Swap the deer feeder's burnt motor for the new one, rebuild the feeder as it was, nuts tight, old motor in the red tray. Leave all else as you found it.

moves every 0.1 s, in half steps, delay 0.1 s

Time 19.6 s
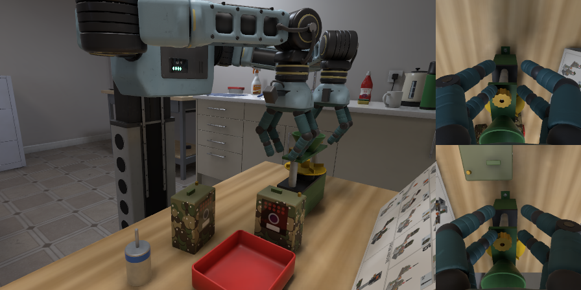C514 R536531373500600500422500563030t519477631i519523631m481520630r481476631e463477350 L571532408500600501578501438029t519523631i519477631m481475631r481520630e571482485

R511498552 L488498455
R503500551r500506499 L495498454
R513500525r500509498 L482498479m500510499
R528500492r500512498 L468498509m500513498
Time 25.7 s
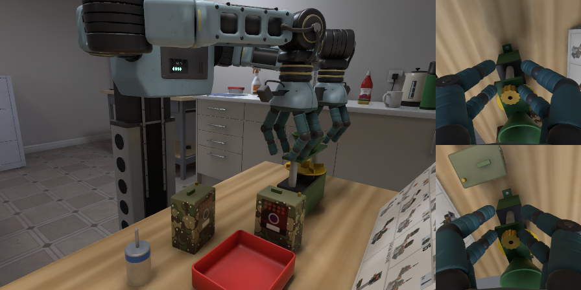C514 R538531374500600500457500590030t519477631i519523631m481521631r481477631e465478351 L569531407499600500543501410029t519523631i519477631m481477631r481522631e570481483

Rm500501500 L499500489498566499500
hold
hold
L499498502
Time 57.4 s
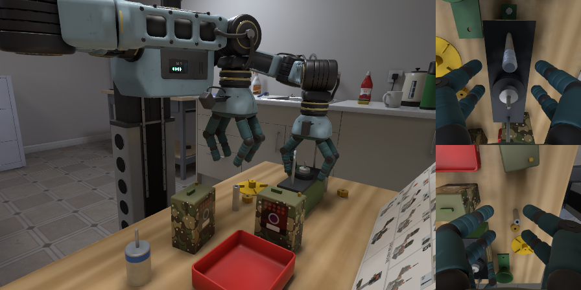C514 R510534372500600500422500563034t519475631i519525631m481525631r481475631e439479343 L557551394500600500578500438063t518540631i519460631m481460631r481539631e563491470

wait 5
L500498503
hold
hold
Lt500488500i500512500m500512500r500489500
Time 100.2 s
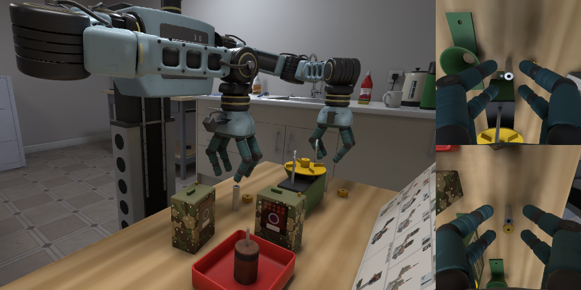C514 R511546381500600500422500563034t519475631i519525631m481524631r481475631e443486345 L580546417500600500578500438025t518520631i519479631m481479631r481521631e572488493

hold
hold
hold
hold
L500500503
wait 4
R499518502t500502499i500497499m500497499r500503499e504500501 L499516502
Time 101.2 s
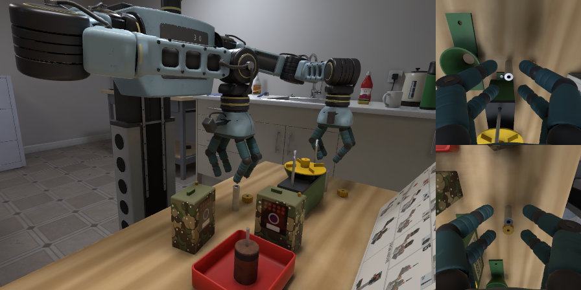C514 R510546381500600500422500563034t519475631i519525631m481524631r481475631e443486344 L580546417500600500578500438025t518520631i519479631m481479631r481521631e572488494

R500536500t500507498i500490497m500491497r500510497 L500534500
R500552500t500503499i500497499m500497499r500503499 L500550500
R499558502t500507499i500490498m500491498r500509498 L500558500
R497558500t500500501i500499501m500500501r500500501 L499560502
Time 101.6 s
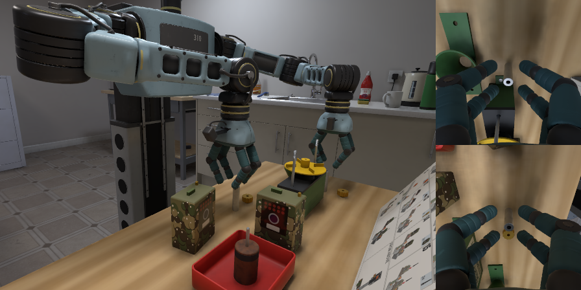C514 R511553381500600500422500563023t519480630i519519630m481519629r481481629e444488345 L580553417500600500578500438025t518520631i519479631m481479631r481521631e571490493

R496554502t500506499i500491498m500492498r500509498 L499554502
R497538500t500498501i500505502m500504502r500496502 L500538503
R499522502 L499522502
Rm500506502r500494502
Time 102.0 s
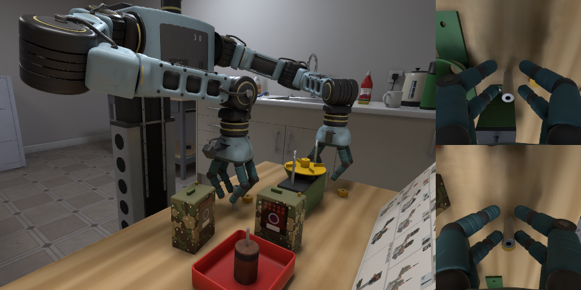C514 R510560380500600500422500562021t519481631i519518630m481518630r481482630e444490346 L580560417500600500578500438025t518520631i519479631m481479631r481521631e570493492

hold
Ri500501500
hold
Lm500504501r500496500
Lm500508498r500492498
Lm500508498r500492498
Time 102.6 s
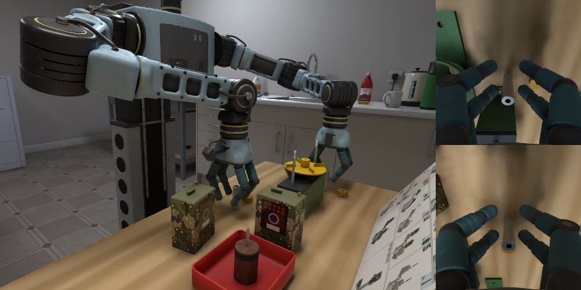C514 R510560381500600500422500563025t519480631i519521631m481521631r481479631e444491346 L580560417500600500578500438025t518520631i519479631m481481631r481520631e570493492

Lm500508498r500492498
Lm500508497r500493498
Lm500508497r500492497
hold
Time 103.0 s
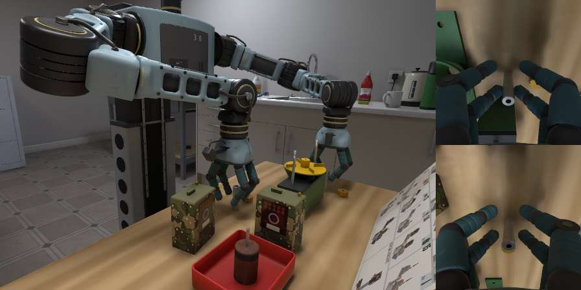C514 R510560381500600500422500563025t519480631i519521631m481521631r481479631e444491346 L580560417500600500578500438025t518520631i519479631m481486630r481515630e570493492

hold
hold
hold
Rm500496500r500506499
Rm500492498r500508498
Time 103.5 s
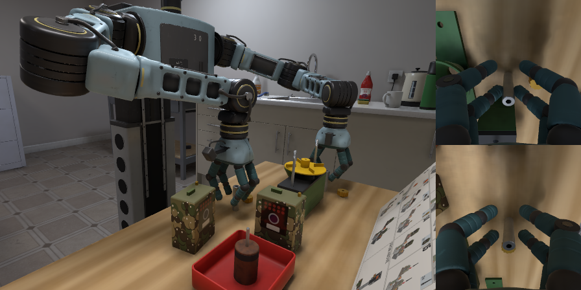C514 R510560381500600500422500563025t519480631i519521631m481521631r481480631e444491346 L580560417500600500578500438025t518520631i519479631m481486630r481514630e570493492

Rm500492498r500508498
Rm500492498r500507498
Rm500493498r500507498
Rm500492497r500508497
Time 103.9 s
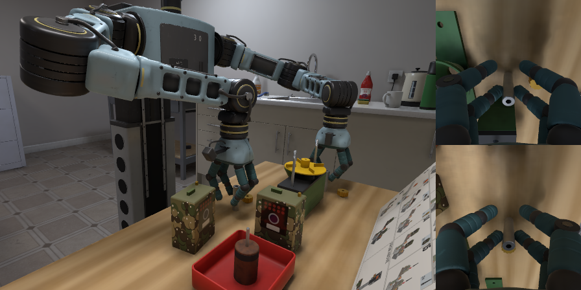C514 R510560381500600500422500563025t519480631i519521631m481515630r481486630e444491346 L580560417500600500578500438025t518520631i519479631m481486630r481514630e570493492

hold
hold
hold
R499468502 L499468502
R499436502 L499436502e509472505
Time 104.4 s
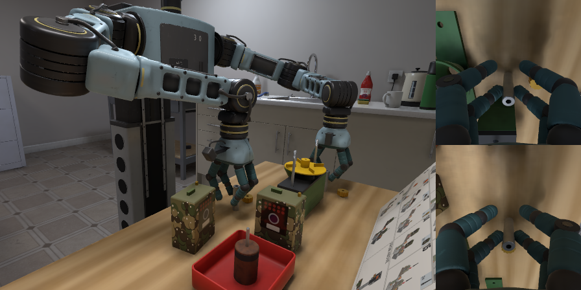C514 R510560381500600500422500563025t519480631i519521631m481514630r481486630e444490346 L580560417500600500578500438025t518520631i519479631m481486630r481514630e570493492

R499404502 L499404502e513456503
R499388502 L497388503
R502372501 L496382502
R507362498 L497382500
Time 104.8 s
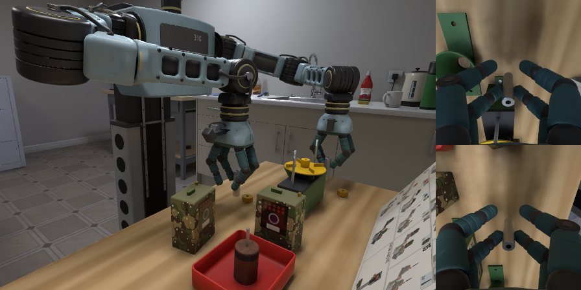C514 R511546381500600500422500563025t519479631i519521631m481514630r481486630e443485344 L580547417500600500578499438025t518521631i519479631m481487630r481514630e572487494

R521354494 L494384498
R535354491e538440502 L490384494
R559362487 L481384489
R582378482 L472388483
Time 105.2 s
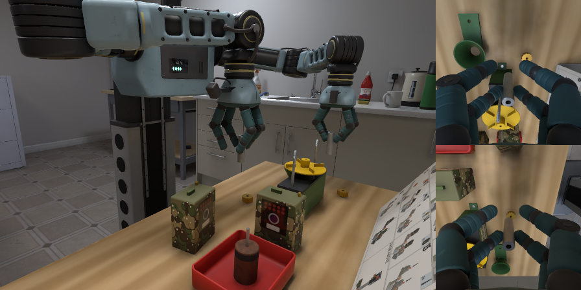C514 R514525379500600500422500563025t519479631i519521631m481514630r481486630e448476344 L579529417500600500578499438025t518521631i519479631m481487630r481514630e573480492

R608404477 L458400472
R623438472 L443420461
R613484474 L442460460
R592526477 L448496465
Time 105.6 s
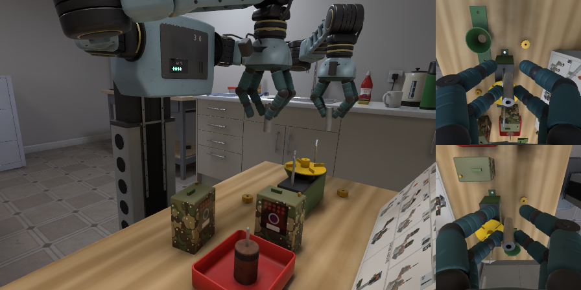C514 R530511376499600501422499562025t519479631i519521631m481514630r481486630e462471349 L573514412500600500578500438025t518521631i519479631m481487630r481514630e572475486

R557542486 L464520477
R529540494 L479524487
L490518496e498502493
hold
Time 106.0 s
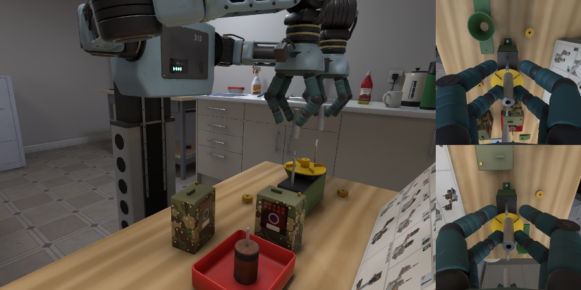C514 R540516373499600501422499562025t519479631i519521631m481514630r481486630e467473352 L568516408500600500578500438025t518521631i519479631m481487630r481514630e571476483

hold
R499502502
hold
hold
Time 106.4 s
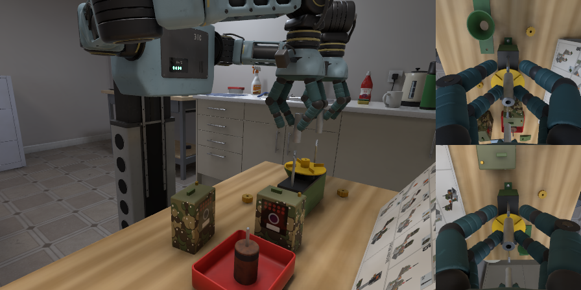C514 R540517373500600500422500562025t519479631i519521631m481514630r481486630e467473352 L568517408500600500578500438025t518521631i519479631m481487630r481514630e571476483

R497512500 L497510503
R497524500 L497524503
R497532500 L497532503
R499532502 L499532502
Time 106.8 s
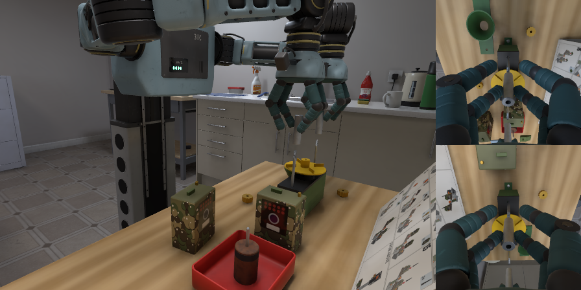C514 R540519373500600500422500563025t519479631i519521631m481514630r481486630e467474352 L568519408500600500578500438025t518521631i519479631m481487630r481514630e571477484

R499524502 L499522502
hold
hold
hold
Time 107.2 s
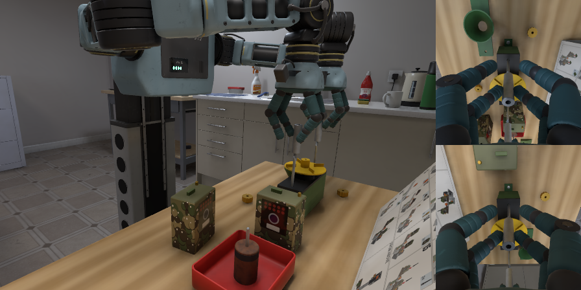C514 R540523373500600500422500562025t519479631i519521631m481514630r481486630e467476352 L568523408500600500578500438025t518521631i519479631m481487630r481514630e571478484

hold
R499522502 L499524502
R499548502 L499548502
R497570500e497524500 L499572502
R499580502 L499580502
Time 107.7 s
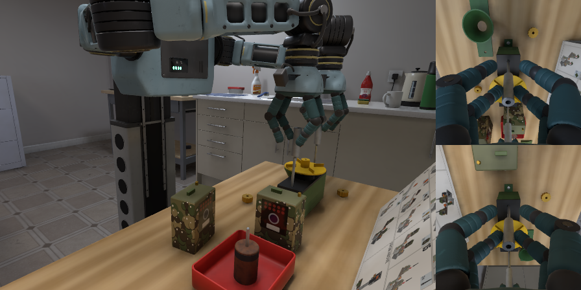C514 R540527373500600500422500563025t519479631i519521631m481514630r481486630e467478352 L568527408500600500578500438025t518521631i519479631m481487630r481514630e571481484

R497578500 L497580500
R496572502 L496572502
R496552502 L497550503
L497528503
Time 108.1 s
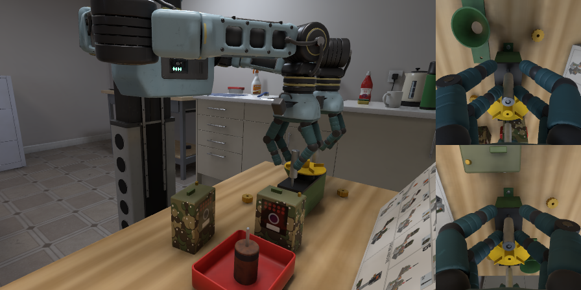C514 R540539373500600500422500562025t519479631i519521631m481514630r481486629e466482352 L568539408500600500578500438025t518521631i519479631m481487630r481514630e570486485

hold
hold
L499500502
hold
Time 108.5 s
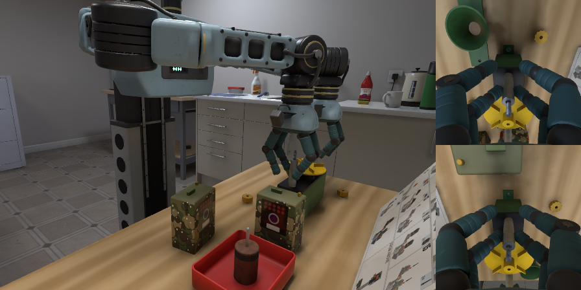C514 R540541373500600500422500562025t519479631i519521631m481514630r481486629e466483352 L568541408500600500578500438025t518521631i519479631m481487630r481514630e570487485

Rm500495498r500505498 Lm500505498r500495498
R499498502m500498499r500502499 Lm500502499r500498499
Rt500499500i500501500m500501500r500499500 L499498502t500501500i500499500m500499500r500501500e501490496
R499496502t500496500i500504500m500503500r500497500 L499496502t500504500i500496500m500497500r500503500e501490496
R499492502t500496500m500504500r500496500 L499492502t500506500i500494500m500495500r500505500
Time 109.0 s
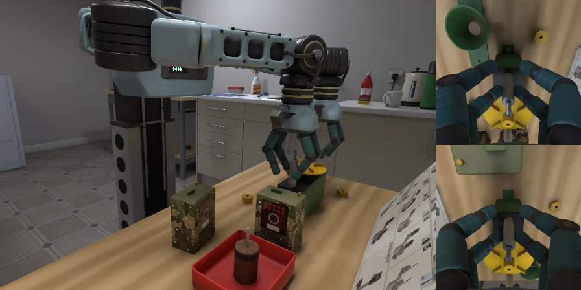C514 R540541373500600500422500563026t519479631i519521631m481515630r481485630e466483352 L568541408500600500578500438026t518521631i519479631m481486630r481515630e570486485

R499472502 L499470502t500516500i500484500m500478501r500520501
R499448502m500506501r500494501 L499446502t500519500i500480500m500474501r500526501
R499424502m500506501r500494501 L499424502i500484500m500478501r500522501
R493410502r500494501 L497412503i500491500
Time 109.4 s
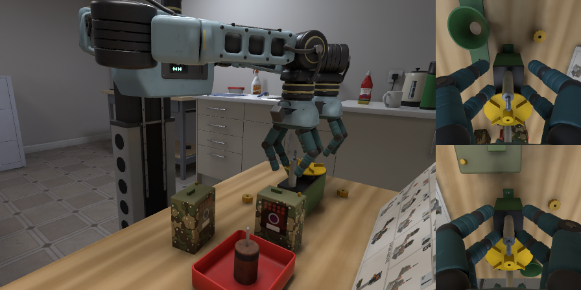C514 R540537373500600500422500563033t519475631i519525631m481520630r481480630e466480352 L568537408500600500578500438059t518538632i519463631m481466631r481534631e571483485

R471408506 L494412516m500494500r500506500
R443416511m500502500 L489422530
R409440516 L484452555
R382464522e411486462 L477484572
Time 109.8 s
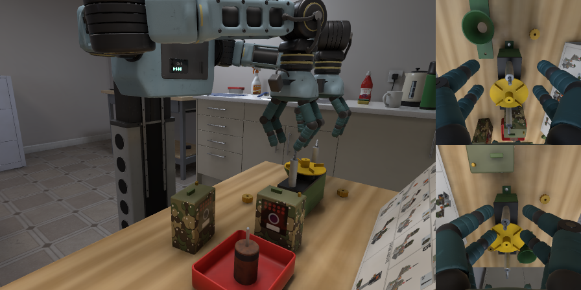C514 R535523374501600500422501563033t519475631i519525631m481524631r481476631e461476349 L567524411500600499578499438069t518543631i519457631m481458631r481542631e572479488

R366486523 L476518580
R359496525 L477544578
R357508527 L481566568
R359518525 L484582555
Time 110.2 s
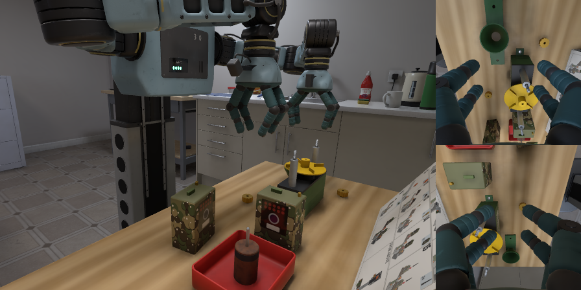C514 R516520377502600500422501563033t519475631i519525631m481525631r481476631e445475343 L564526422501600499578499438069t518543631i519457631m481457631r481543631e573481499

R364538525 L487590539
R371556523 L490594526
R391580522r500499500 L496590517
R413596517 L495584512
